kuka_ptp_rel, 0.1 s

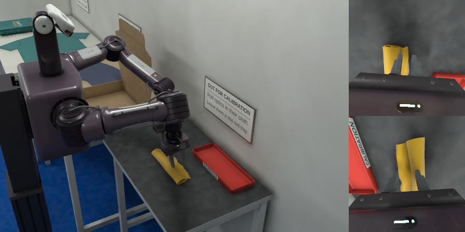R joints 98 15 -121 91 -58 -1 74, 498 -54 57, 13 0 -99, -99 -4 -13, 39. L joints 97 20 -120 85 -63 9 67, 515 108 59, 0 0 -100, 100 4 0, 21. Torso joints 729. Base. Camera -68 -1209 1049, 37 78 -51, 90 -43 0

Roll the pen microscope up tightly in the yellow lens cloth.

R: PTP_REL {A1 -0.33, A2 -0.36, A3 -0.40, A4 -3.52, A5 -0.62, A6 3.33, A7 -2.78}
L: PTP_REL {A1 -0.47, A2 -1.25, A3 0.22, A4 -1.30, A5 -0.08, A6 0.18, A7 0.11}
